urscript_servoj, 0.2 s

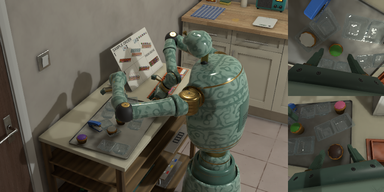R joints 119 9 -113 133 77 -92 142, 413 19 54, 59 21 -78, 34 -94 1, 72. L joints 103 49 -88 108 129 -113 109, 499 225 78, 0 -1 -100, 22 -97 1, 76. Torso joints 238. Base. Camera -431 1733 1275, 39 -76 -53, -89 -45 -1
servoj([2.0691, 0.1495, -1.9676, 2.3193, 1.3446, -1.6118, 2.4810]) # right
rq_move(88) # right
servoj([1.8059, 0.8515, -1.5278, 1.8771, 2.2498, -1.9744, 1.9017]) # left
rq_move(78) # left
set_torso([0.238])
set_base([0.000, 0.000, 0.0000])

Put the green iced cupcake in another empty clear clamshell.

servoj([2.1109, 0.1754, -1.8642, 2.0966, 1.7961, -1.4487, 2.0714]) # right
servoj([1.8054, 0.8515, -1.5277, 1.8763, 2.2494, -1.9743, 1.9008]) # left
